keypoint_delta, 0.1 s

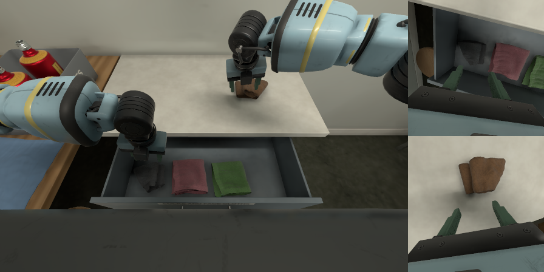R 145 376 443, 21 94 26, 98 -20 -6, 72. L -174 443 200, -18 98 0, 98 18 1, 58. Base. Head 0 58. Camera 1247, 0 85 53, 100 0 0

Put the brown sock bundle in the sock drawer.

R496509525508500505507496503 L500500500 B500500500 E500500
